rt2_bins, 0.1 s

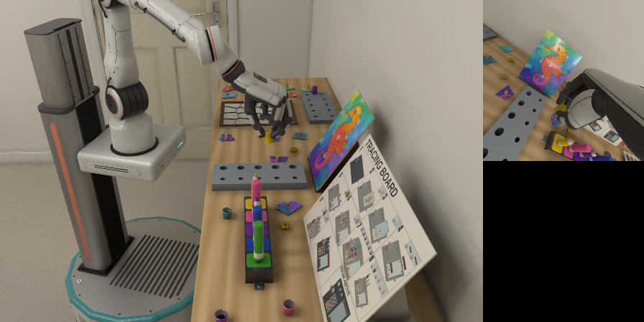R 581 -138 212, 5 2 -100, 96 28 5, 13, tips 21 49 176, 33 84 178, 8 83 177, -14 61 79, -31 59 72. Base. Camera 824 -1187 766, -25 82 -52, 96 28 -2

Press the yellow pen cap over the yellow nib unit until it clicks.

0 127 109 126 128 128 128 255 128 128 128 128 128 128 128 128 128 128 128 128 128 128 128 128 128 128
